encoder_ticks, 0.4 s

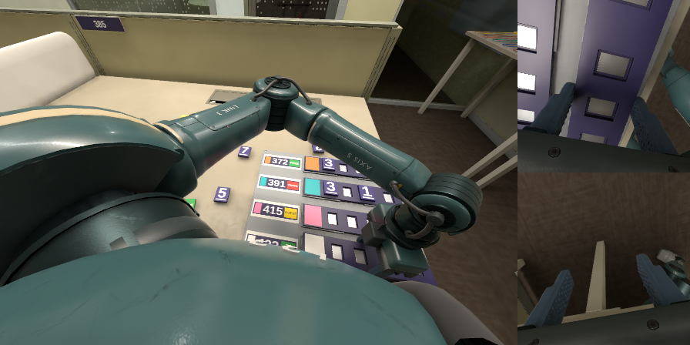R joints 95 45 -96 76 -86 88 -91, 551 -296 111, 0 -1 -100, -85 -53 0, 72. L joints 83 9 -94 105 -94 87 38, 331 -40 41, -7 1 -100, -84 -53 5, 63. Torso joints 284. Base. Head 42 49. Camera 87 52 458, 48 44 -76, 67 -74 0
3130,2558,951,2917,1066,3050,1016,72,2989,2151,978,3238,975,3038,2481,63,284,0,0,2048,2528,2611

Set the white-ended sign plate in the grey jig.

3130,2558,951,2917,1066,3049,1016,72,2977,2142,972,3221,973,3030,2472,53,284,0,0,2048,2526,2610
